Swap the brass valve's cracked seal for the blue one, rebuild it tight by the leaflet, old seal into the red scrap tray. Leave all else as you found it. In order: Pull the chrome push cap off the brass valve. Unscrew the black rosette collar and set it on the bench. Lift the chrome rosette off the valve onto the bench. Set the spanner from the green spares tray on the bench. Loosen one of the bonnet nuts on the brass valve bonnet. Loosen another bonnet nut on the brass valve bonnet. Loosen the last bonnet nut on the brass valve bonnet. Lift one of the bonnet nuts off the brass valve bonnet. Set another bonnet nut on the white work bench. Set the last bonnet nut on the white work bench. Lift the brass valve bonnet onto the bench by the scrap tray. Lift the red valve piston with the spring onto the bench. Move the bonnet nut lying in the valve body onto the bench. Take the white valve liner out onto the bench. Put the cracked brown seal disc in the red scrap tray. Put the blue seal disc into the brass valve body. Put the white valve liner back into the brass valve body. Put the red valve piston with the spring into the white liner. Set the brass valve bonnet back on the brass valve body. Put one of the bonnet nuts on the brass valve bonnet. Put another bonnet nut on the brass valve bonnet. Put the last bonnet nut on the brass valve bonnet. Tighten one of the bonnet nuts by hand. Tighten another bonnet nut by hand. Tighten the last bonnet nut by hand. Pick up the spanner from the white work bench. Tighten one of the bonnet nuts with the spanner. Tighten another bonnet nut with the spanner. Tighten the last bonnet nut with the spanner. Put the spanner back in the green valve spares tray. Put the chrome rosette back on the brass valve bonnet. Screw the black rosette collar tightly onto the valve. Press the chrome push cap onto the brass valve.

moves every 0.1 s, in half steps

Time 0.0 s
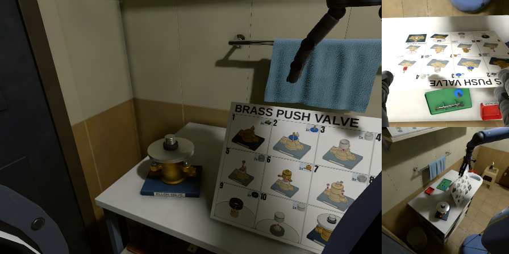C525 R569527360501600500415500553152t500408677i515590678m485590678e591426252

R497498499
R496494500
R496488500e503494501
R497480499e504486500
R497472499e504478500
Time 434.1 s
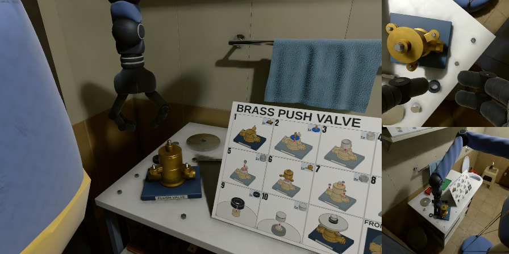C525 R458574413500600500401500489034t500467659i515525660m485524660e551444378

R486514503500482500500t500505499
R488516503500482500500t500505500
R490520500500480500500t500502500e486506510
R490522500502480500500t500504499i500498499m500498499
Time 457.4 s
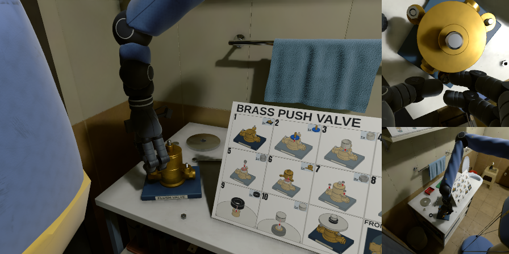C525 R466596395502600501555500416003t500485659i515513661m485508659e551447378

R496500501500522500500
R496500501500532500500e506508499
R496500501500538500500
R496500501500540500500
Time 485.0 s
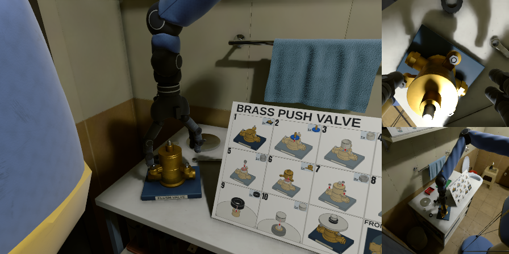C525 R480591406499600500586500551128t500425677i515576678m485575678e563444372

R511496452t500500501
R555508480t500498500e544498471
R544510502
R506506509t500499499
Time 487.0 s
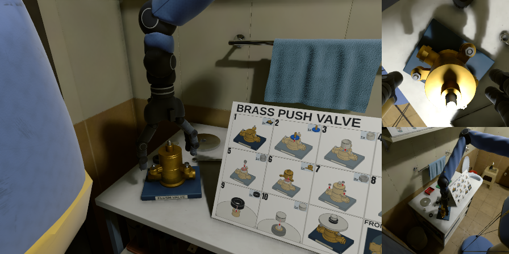C525 R478591402500600500586500551130t500423677i515576678m485575678e563444372

R536504497
R569510497e550498467
R548510503
R504506507
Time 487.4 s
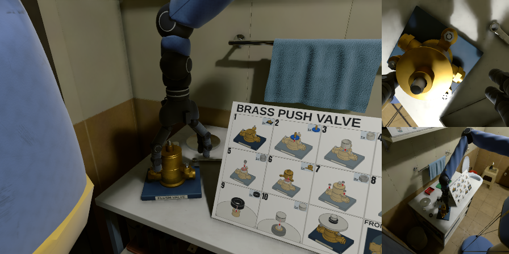C525 R487593403499600500586500552130t500423677i515576678m485575678e569444368

R473500507
R464498503
R466498514t500499499
R479498530
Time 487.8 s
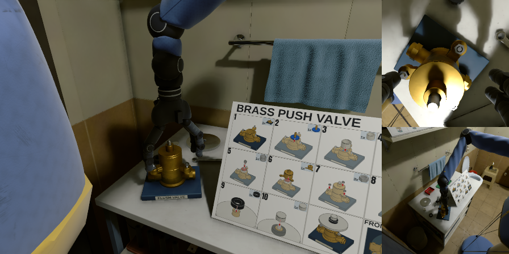C525 R481593405500600500585500553133t500420676i515576678m485575678e565445371

R501500531
R518500524
R513496519t500506502
R497494511t500509502
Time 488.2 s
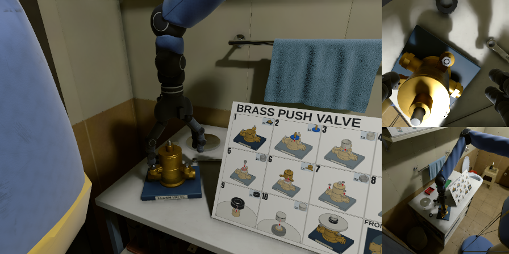C525 R483593410499600500586501551132t500421676i515576678m485575678e564444371

R475490475t500508502
R469486442t500502501
R511496452t500499500
R555508480t500498500e539500474
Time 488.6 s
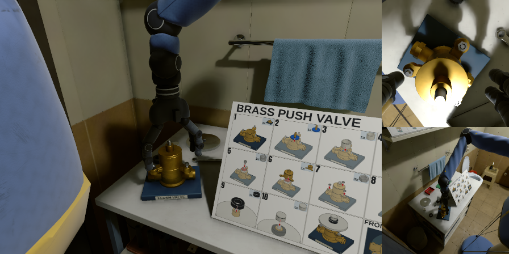C525 R483592402500600501586500551128t500425677i515576678m485575678e565444370

R544510502
R506506509t500499500
R475502506
R464498503
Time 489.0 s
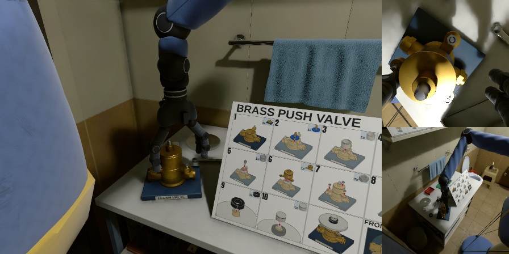C525 R485593403500600500585500552126t500426677i515576678m485575678e567444369

R465498515t500497499
R475498531t500497499
R498498533t500501500
R517498527t500504501
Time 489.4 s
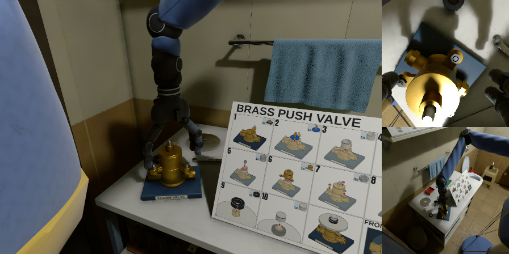C525 R482593408499600500585501552136t500417675i515576678m485575678e563445372

R513496521
R499492513t500508502
R478490477t500508502
R464486445t500503501
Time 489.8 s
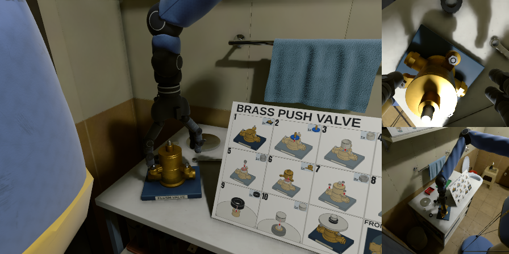C525 R480592407499600500586500551128t500425677i515576678m485575678e563444372

R473490455t500499500
R487494481
hold
hold
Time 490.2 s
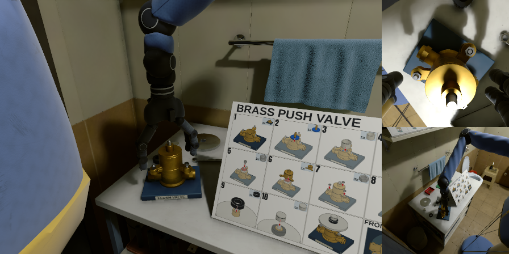C525 R478591402500600500586500551130t500423677i515576678m485575678e563444372

hold
R498498499
R503498497
R536504497
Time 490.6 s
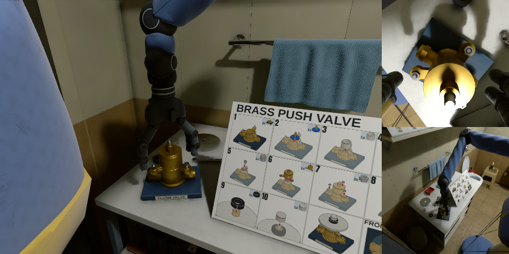C525 R479591402500600500586500552130t500423677i515576678m485575678e563444372

R563510497
R544510502
R506506507e495500503
R475500506e475500516
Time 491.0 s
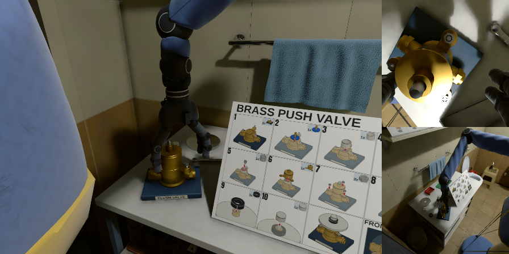C525 R487594403500600500586500552129t500424677i515576678m485575678e568444368

R464498503e480506517
R466498514
R477498530t500498499
R497498532t500502500
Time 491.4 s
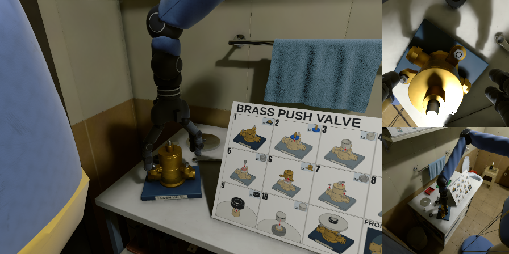C525 R481593406499600500585501552134t500419675i515576678m485575678e563445371

R516498525t500504501
R512496522t500507502
R498494515t500510503
R476490477t500508502
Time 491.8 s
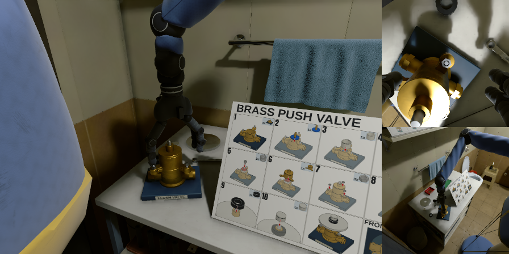C525 R482593410499600500586501551129t500424677i515576678m485575678e563444372

R464486445t500502500
R474490453t500499500
R487496479t500498499
R495498495t500498500
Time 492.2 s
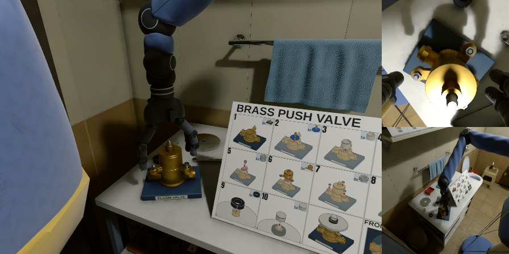C525 R478591402500600500586500551129t500424677i515576678m485575678e562444372

hold
Rt500499500
hold
R498494499500504500500
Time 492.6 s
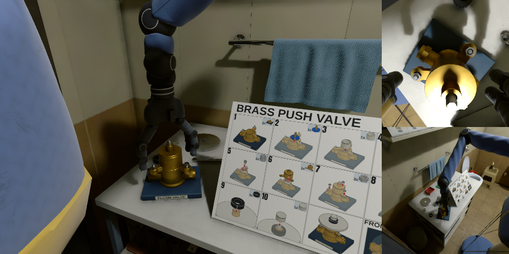C525 R478591402500600500586500551130t500423677i515576678m485575678e562444372

R498486500500522500500
R501478504500544498500
R501480504500566498500
R499486502500580500500e517520492
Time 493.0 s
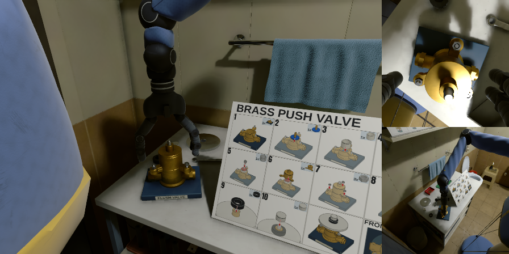C525 R478588403500600500599500514130t500423677i515576678m485575678e565445371

R498492500500584500500e515524492
R499496502500586498500
R498500500500586498500
R496498501501586498500
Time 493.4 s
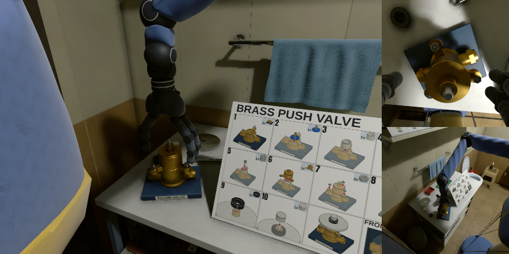C525 R479587404500600500587500451130t500423677i515576678m485575678e568451369

R498498500501586498500
R498498500500584500500e510526491
R500500500500584500500
R498502500500584498500
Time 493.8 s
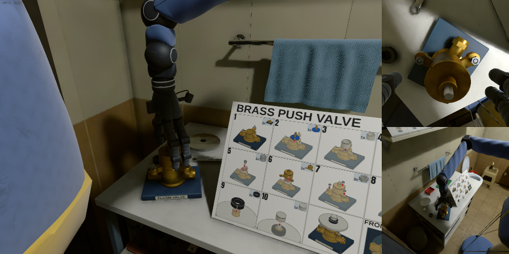C525 R479587404500600500539500408130t500423677i515576678m485575678e570457367

R500512500500574498500
R499518502502558500500
R498516500502534500500
R498504500500514498500
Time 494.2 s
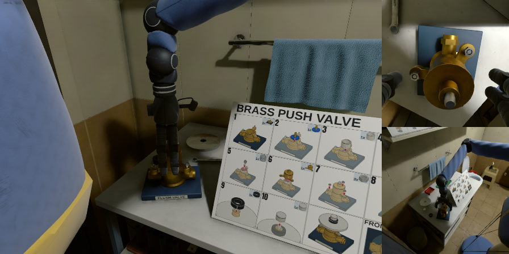C525 R479591405500600500503500400130t500423677i515576678m485575678e571463365

hold
R496498499500500500500
hold
hold
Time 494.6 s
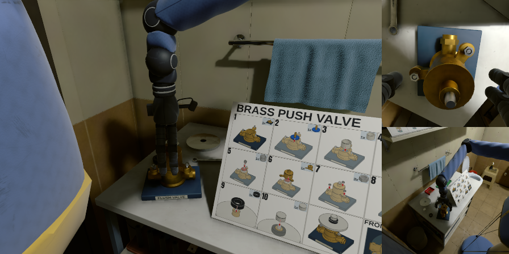C525 R479591405500600500503500400130t500423677i515576678m485575678e570464366

R478502468e495502503
R463506441
R477504456
R503502489
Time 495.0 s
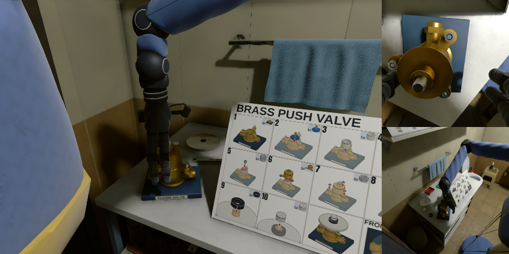C525 R475592397500600500503500400130t500423677i515576678m485575678e569465366

R516500515
R518500524
R527500516
R533500502
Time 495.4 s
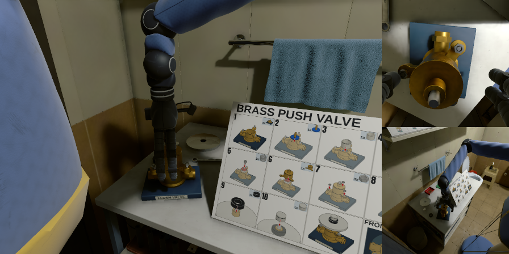C525 R479592401500600500504500400134t500419676i515576678m485575678e571464365

R524500482
R513498468t500505501
R512496474t500508502
R510494491t500512503
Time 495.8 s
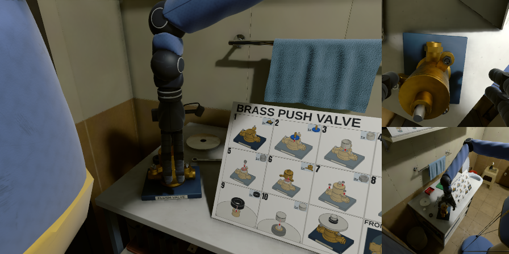C525 R484592397500600501502501400132t500421676i515576678m485575678e576464361

R489492530t500510502
R463488552
R447498511t500499500
R451510459t500497500e479516513
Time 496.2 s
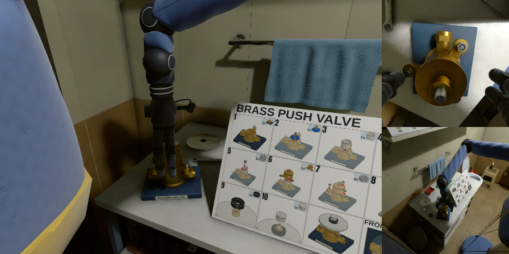C525 R476591400500600499503499400128t500425677i515576678m485575678e570464366

R477508458t500497499e498508500
R505502488
R515500513
R516500523t500499500
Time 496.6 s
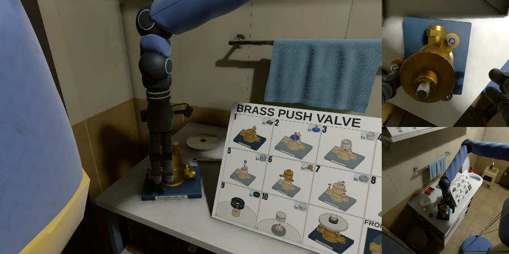C525 R476592398500600500504500400126t500427677i515576678m485575678e570465366

R526500520
R536502506t500496500
R529502483
R515498470
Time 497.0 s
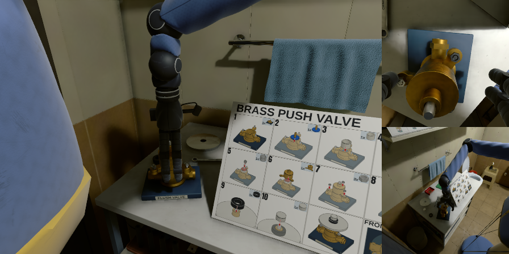C525 R482592399500600501503501400137t500416675i515576678m485575678e574464363

R512496474t500507502
R508494492t500509502
R486490528t500509502
R461488553t500504501
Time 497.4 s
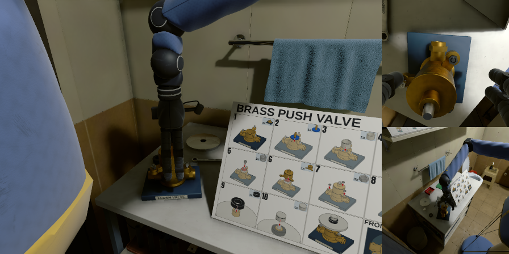C525 R482591401500600500503500400128t500425677i515576678m485575678e575463362

R449498512t500501500
R453508458t500498499e479514513
R477508456e498510500
R505504488e507504494
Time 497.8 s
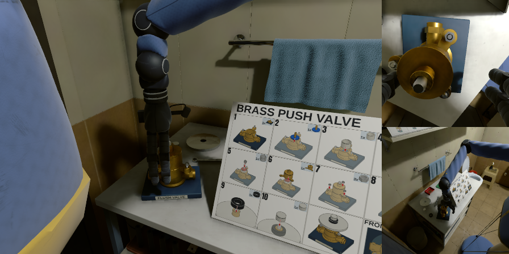C525 R475592397500600500503500400129t500424676i515576678m485575678e569465366

R515500513
R516500525
R525500519t500497500
R536500504t500497500
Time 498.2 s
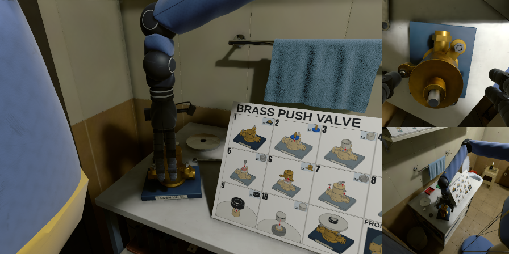C525 R479592400500600500504500400133t500420676i515576678m485575678e571464365

R529500483
R515500470t500504501
R512496474t500507502
R510494491t500510503
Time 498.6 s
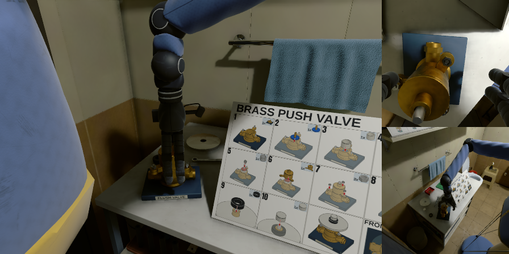C525 R484592397500600501503501400133t500420676i515576678m485575678e576464361

R488490528t500509502
R466488554t500503500
R469490543t500499499
R486496518
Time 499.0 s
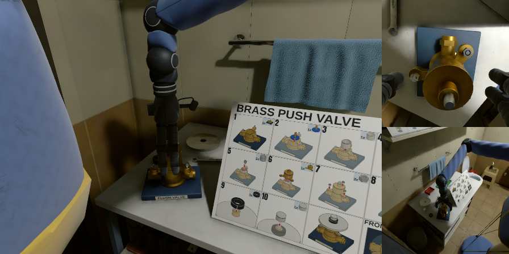C525 R479590405500600499503499400128t500425677i515576678m485575678e571463365

R497496503t500498500
hold
hold
hold
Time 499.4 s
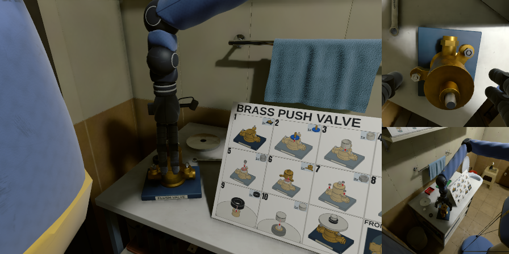C525 R480590405500600500503500400130t500423677i515576678m485575678e571463366

hold
hold
R475506467e495506503
R460512440
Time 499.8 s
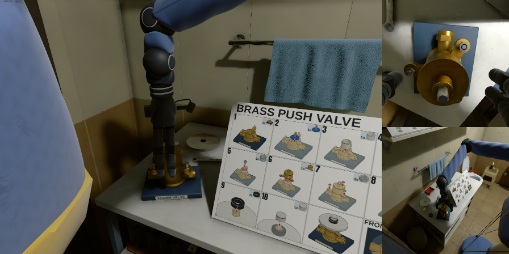C525 R476592400500600500503500400130t500423677i515576678m485575678e570463366

R476510454
R503504489
R514502515
R516500525
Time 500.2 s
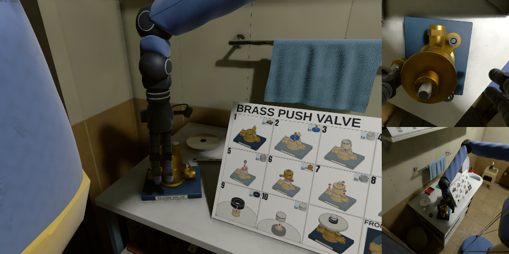C525 R476593399500600500504500400128t500425677i515576678m485575678e570465366

R525498517
R533498502t500499499
R526500481
R515498470t500504501
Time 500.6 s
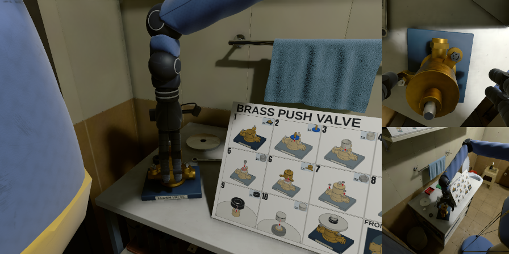C525 R482593399500600500503500400137t500415674i515576678m485575678e574464363

R512496474t500508502
R510494491t500511503
R489492530t500511503
R463488552
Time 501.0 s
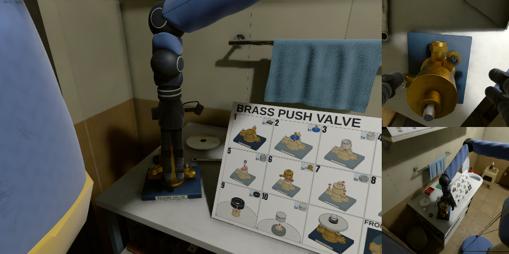C525 R482591401500600500502500400127t500426677i515576678m485575678e575464362

R447498511t500502500e462504528
R451510459t500499500e479514513
R477508458t500497499e496512501
R505504486t500497499
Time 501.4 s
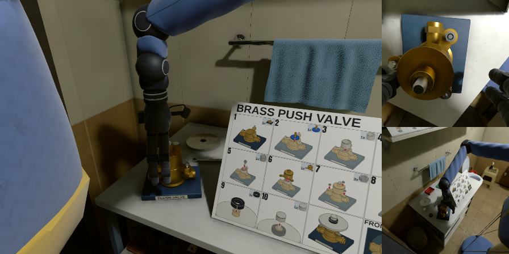C525 R475593397501600500503500400128t500425677i515576678m485575678e569465366

R515500513
R516500525
R526498520t500497500
R534498504t500497500
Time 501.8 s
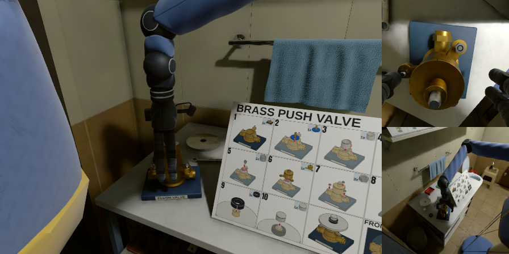C525 R479593401500600500504500400133t500420676i515576678m485575678e571465365

R526500481
R515498470t500504501
R512496474t500507502
R510494491t500510503
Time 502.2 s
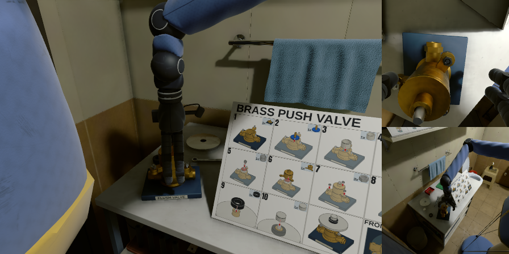C525 R484592397500600501503501400134t500419676i515576678m485575678e576464361

R487490530t500510502
R461488553
R447498511t500501500e462504528
R453510458t500498500e479512513
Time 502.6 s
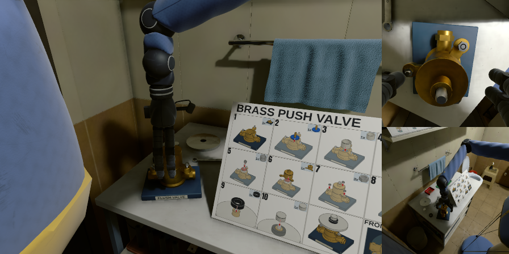C525 R476592401500600499503499400127t500426677i515576678m485575678e570464366

R477508458t500497499
R505504486
R515500513
R516500525t500499500
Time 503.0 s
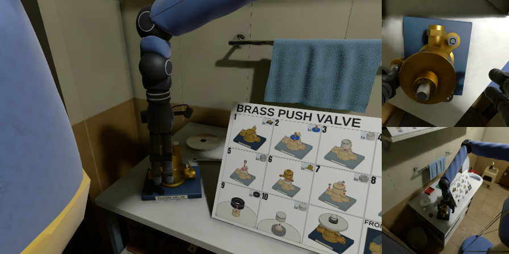C525 R476593398500600500504500400127t500426677i515576678m485575678e570465366

R526498520
R534498504t500498500
R526500481
R513498468
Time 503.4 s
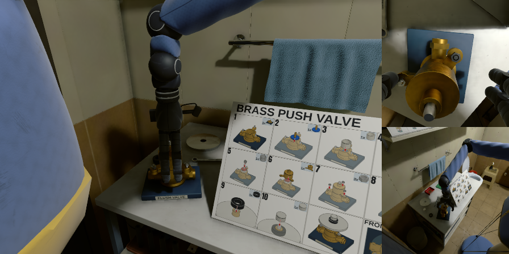C525 R482593399500600500503500400137t500416675i515576678m485575678e574464363

R512496474t500507502
R510494491t500510503
R488492528t500510502
R466488556
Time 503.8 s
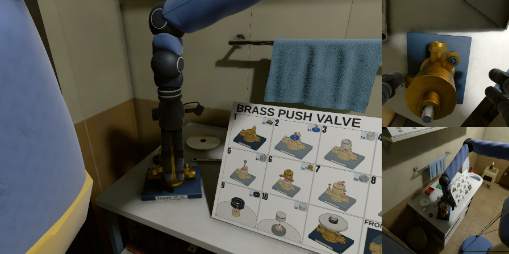C525 R482591401500600500502500400127t500425677i515576678m485575678e575464362

R468490545t500501500
R484494518t500498500
Rt500497500
R500496498
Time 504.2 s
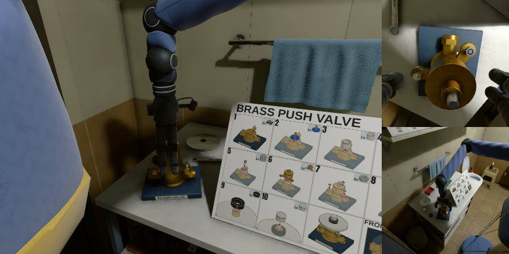C525 R479591405500600500503500400129t500424677i515576678m485575678e570463366

hold
hold
hold
hold
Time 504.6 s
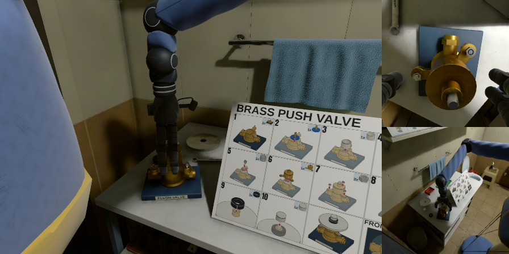C525 R479591405500600500503500400129t500424677i515576678m485575678e570463366

R477506464e498508500
R461512435e491516504
R476510454
R502504491
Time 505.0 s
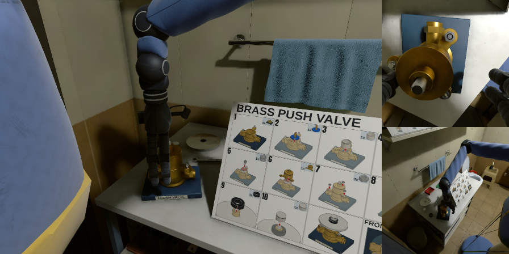C525 R475593397500600500503500400129t500424677i515576678m485575678e569465367

R514500515
R516500523
R527500516t500498499
R534500504t500498499
